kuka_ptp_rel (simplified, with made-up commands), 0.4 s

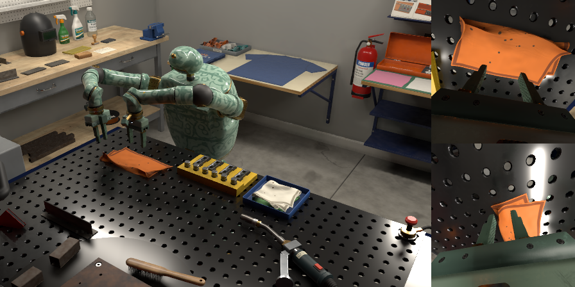R joints 130 43 -103 97 -100 100 -69, 563 -195 93, 4 15 -99, -100 0 -4, 30. L joints 138 6 -109 83 151 -96 99, 521 -16 106, 0 0 -100, -1 -100 0, 64. Torso joints 170. Base. Camera 1786 1235 1026, -74 -49 -47, -56 83 1

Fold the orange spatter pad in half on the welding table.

R: PTP_REL {A1 -4.65, A2 -4.99, A3 -0.26, A4 -4.71, A5 -0.03, A6 -2.50, A7 1.02}
